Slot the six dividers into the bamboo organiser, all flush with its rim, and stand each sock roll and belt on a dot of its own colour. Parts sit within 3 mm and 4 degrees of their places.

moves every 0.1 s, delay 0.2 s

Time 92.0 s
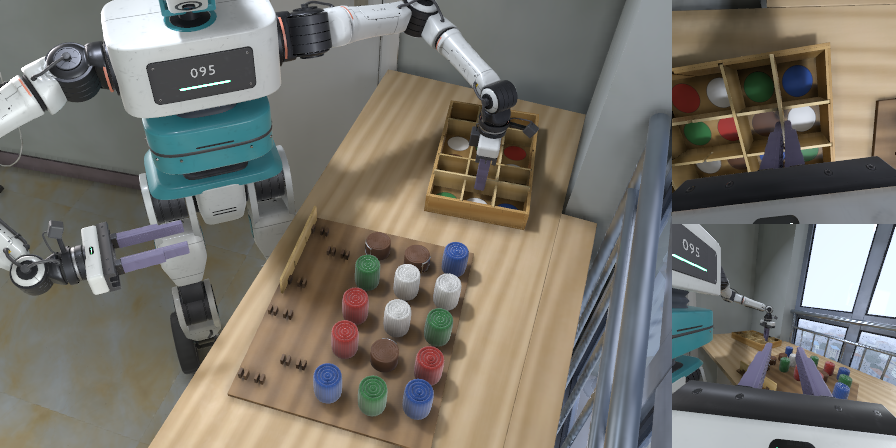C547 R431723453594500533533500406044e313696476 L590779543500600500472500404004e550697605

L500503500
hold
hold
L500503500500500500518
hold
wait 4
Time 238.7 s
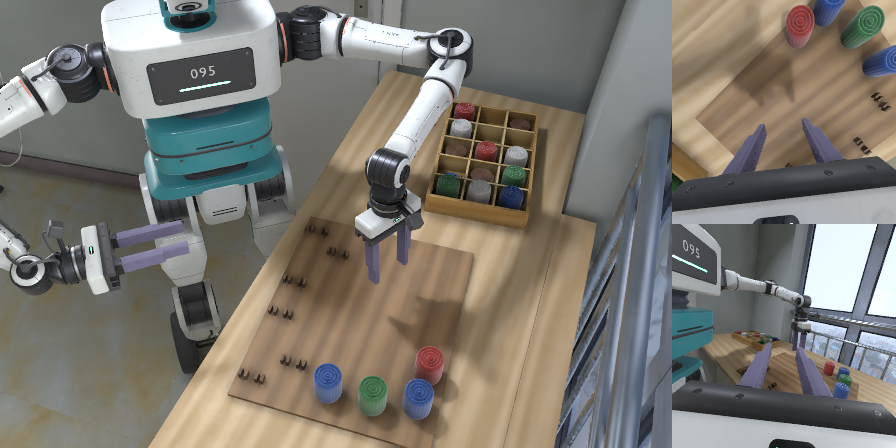C547 R431723453594500533533500406044e313696476 L526761460505600494421501438067e558678531

L475500454498503499500
L475500453
L475500453498502500500
L476500453497502499500
L476501454497502499500
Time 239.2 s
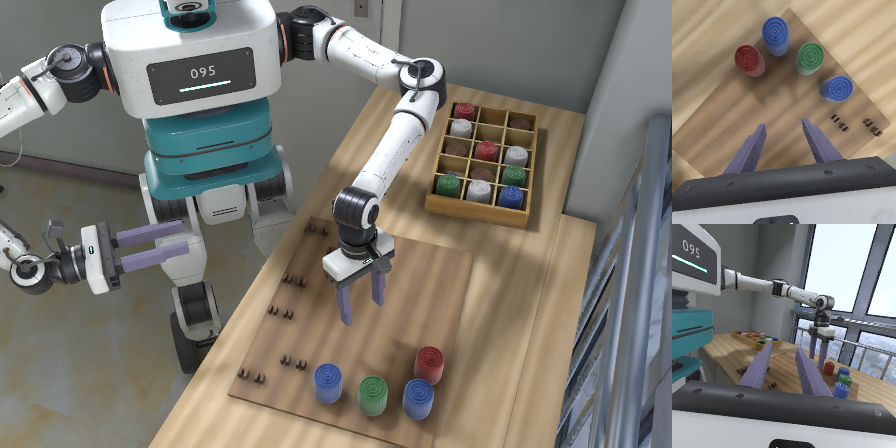C547 R431723453594500533533500406044e313696476 L511761434506600492419501441067e542679508

L476502454498502499500
L479505457498502499500
L484509467498502499500
L490512479
L497508490
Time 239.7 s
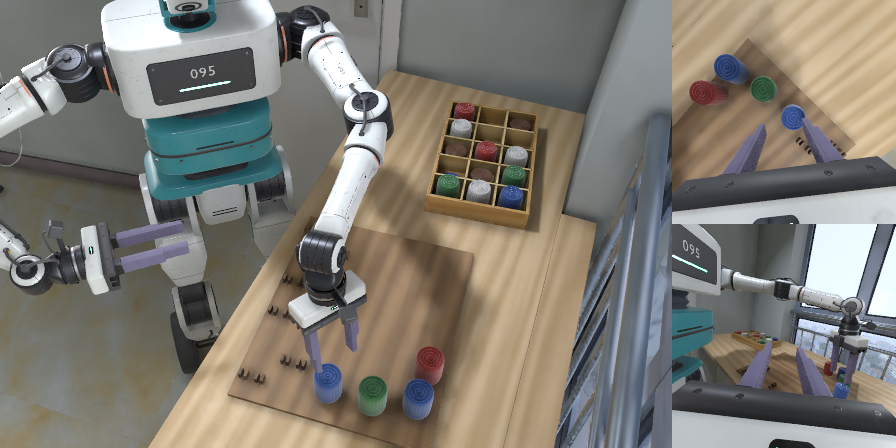C547 R431723453594500533533500406044e313696476 L498762410507599490417500444067e516684490

hold
L502500499
hold
L500501499
L500507501
L499514502
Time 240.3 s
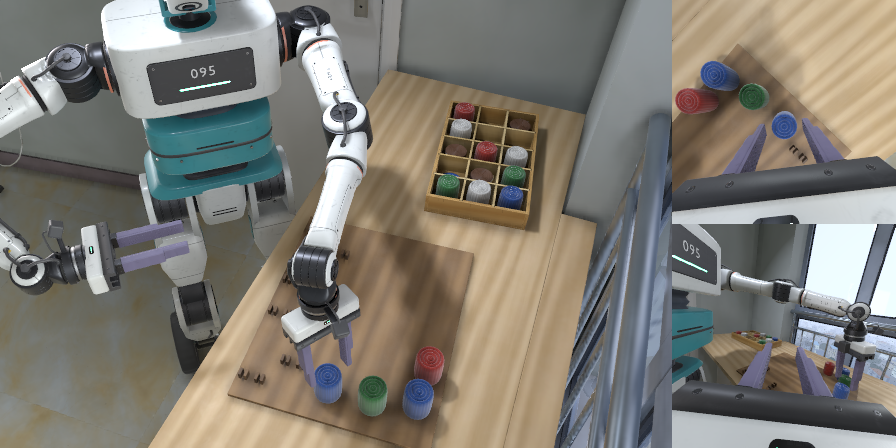C547 R431723453594500533533500406044e313696476 L496765406507599489417500445067e506688487

L499517501
L500515500499500499500
L500508500
L500503501500500500500
hold
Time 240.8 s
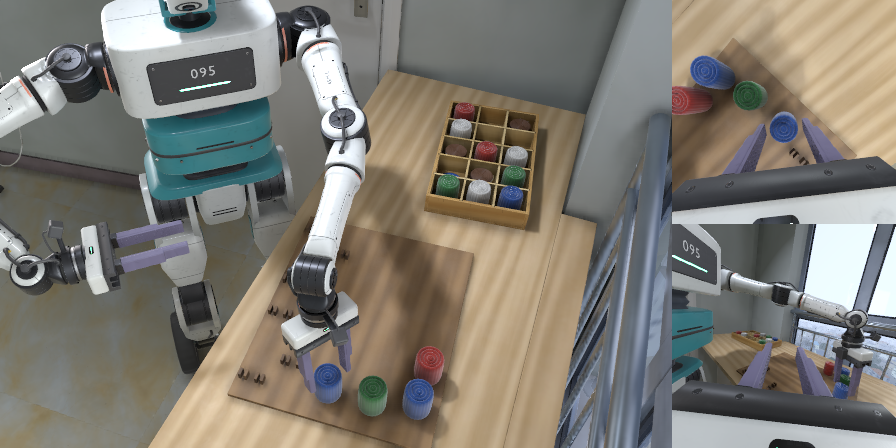C547 R431723453594500533533500406044e313696476 L496772407508599488417500445067e505691487

L500500500
L500500500500500500483
hold
hold
hold
hold
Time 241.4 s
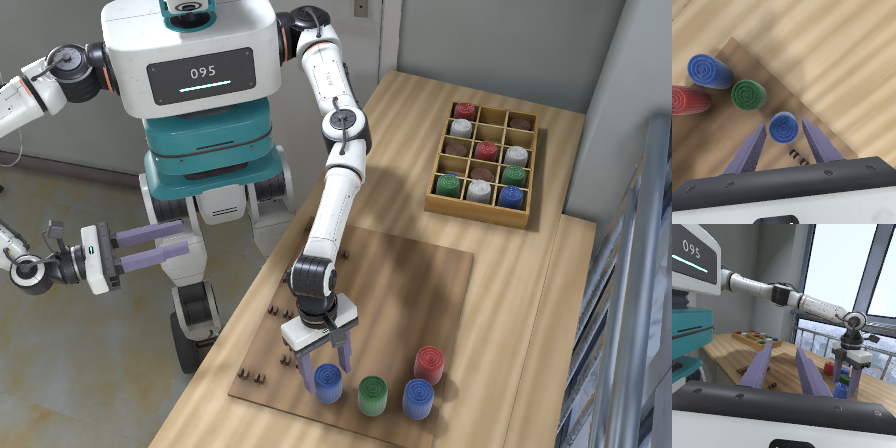C547 R431723453594500533533500406044e313696476 L496772407508599488417500445059e506691487

hold
L500488500
L500475500
L500462500
L502455502
L511459514500497500500
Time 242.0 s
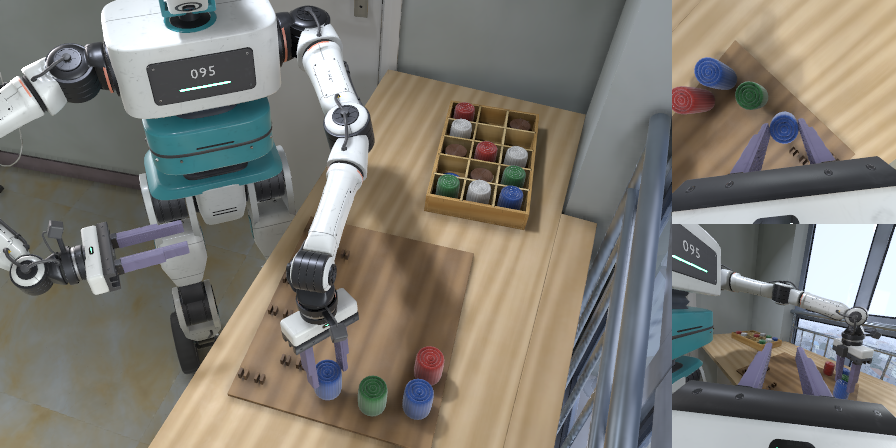C547 R431723453594500533533500406044e313696476 L496767407508599488417500445053e507688487

L521470529500494500500
L529484539501492501500
L532494544501491501500e549486530
L532499546501491500500
L531500547501491500500
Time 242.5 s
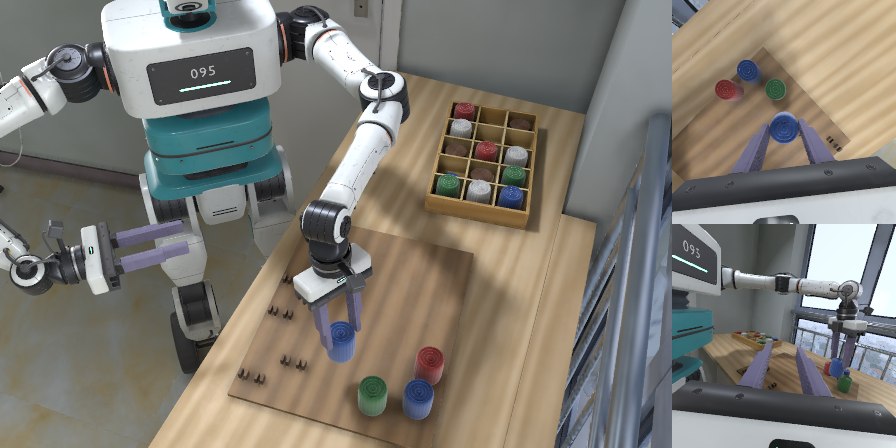C547 R431723453594500533533500406044e313696476 L504749417509599488421500439053e526676495

L531501547501490501500
L532501546501490501500
L532502546501491500500
L531501547501491500500
L530501547501490500500
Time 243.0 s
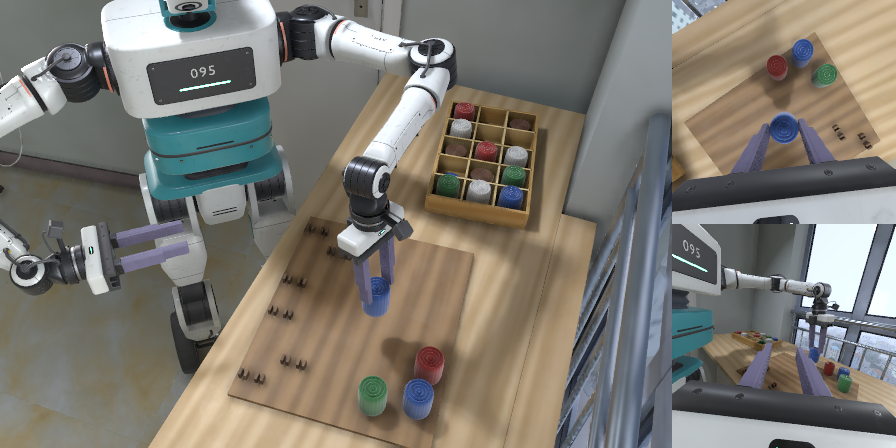C547 R431723453594500533533500406044e313696476 L522748442510599489433499426053e548672516

L530501547502490500500
L529501547502491500500
L529501547501491500500
L529501548501491500500
L529500548501490500500
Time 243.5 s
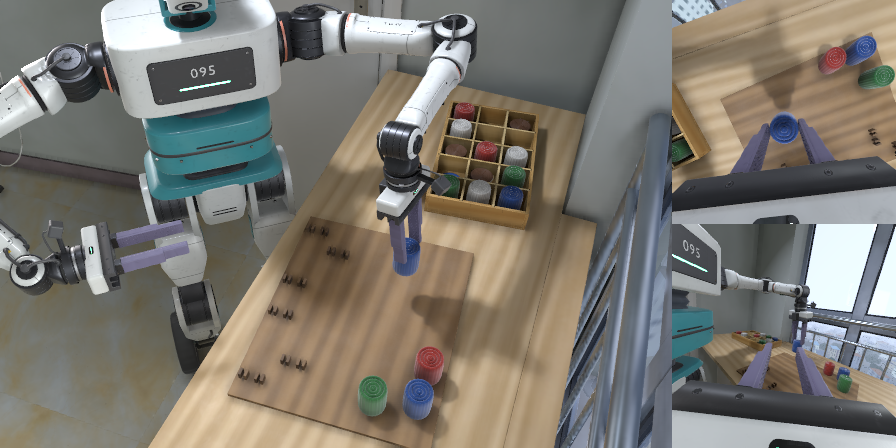C547 R431723453594500533533500406044e313696476 L538748468512599492447500415053e561674542

L528500547501490500500
L527500547501491500500
L527500548501491500500
L527500548500491500500
L526500548500491500500
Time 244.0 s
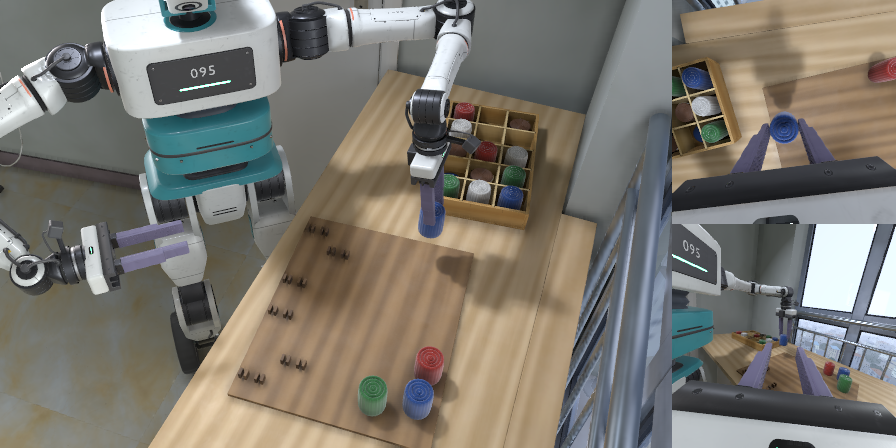C547 R431723453594500533533500406044e313696476 L554749494513599494463499407053e564680571

L526500548501491500500e483516544
L526500548501491500500e480519542
L525501548501490500500e478518539
L525501549501490500500e477514534
L525500549501491500500e476511532
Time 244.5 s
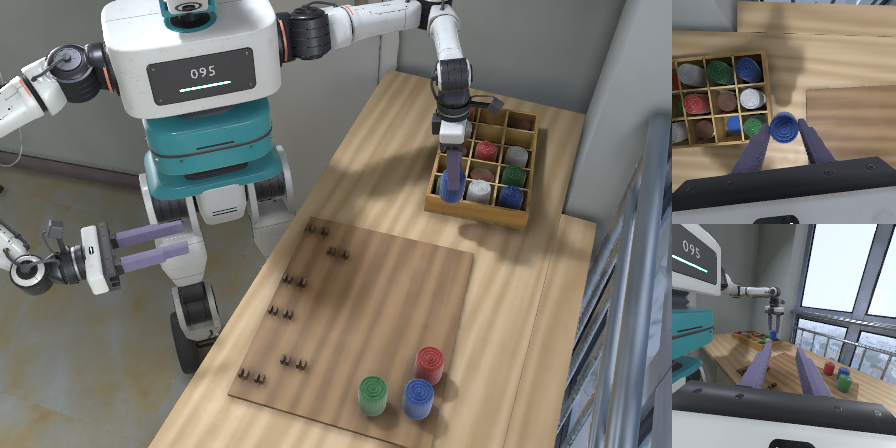C547 R431723453594500533533500406044e313696476 L569748521514599496480499402053e555689598

L525500549501491499500e476510528
L524500549501491499500e476510525
L523500549500491500500e477508521
L524500550500491500500e479505518
L524500550501491500500e482503515
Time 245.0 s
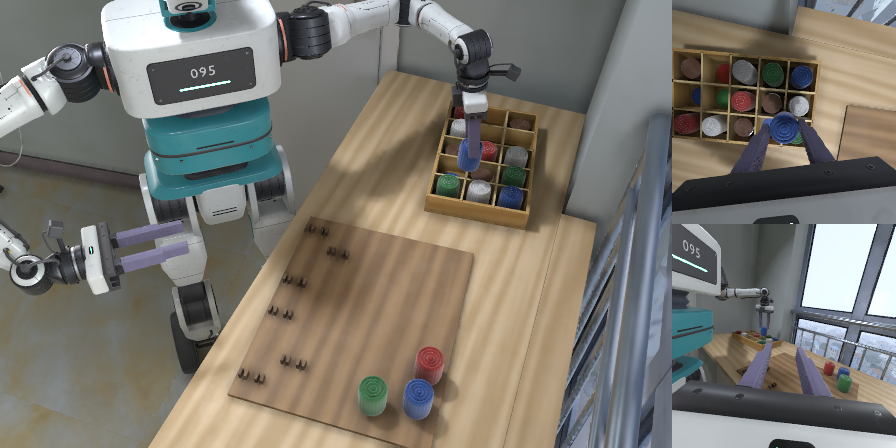C547 R431723453594500533533500406044e313696476 L583749548514599499497499400053e542696615

L523500550501490500500e484501513
L522500549501490499500e486500511
L522500550501491499500e488500509
L522500551501491499500e491501506
L521501550500491500500
